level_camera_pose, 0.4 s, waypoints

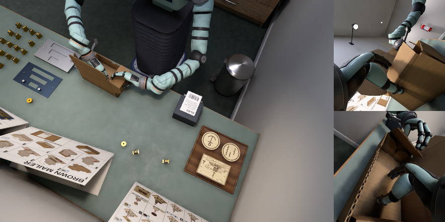R -264 1008 574, 1 100 -1, 68 -1 -74, 62, tips 12 1 104, 17 75 105, 3 76 105. L -163 933 495, -78 63 -4, 61 74 -27, 63, tips 12 3 105, 17 -71 105, 4 -74 105. Base. Camera 1022, 8 93 35, 100 -8 0
R434752394501600499568499426062t500500500i500500500m500500500 L459733374422563496561574473063t500500500i500500500m500500500 B500500500

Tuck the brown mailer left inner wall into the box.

R434756394501600500568499426059t502503500m500500501 L459736373431572493571564470044t500492501i500505500m500502500
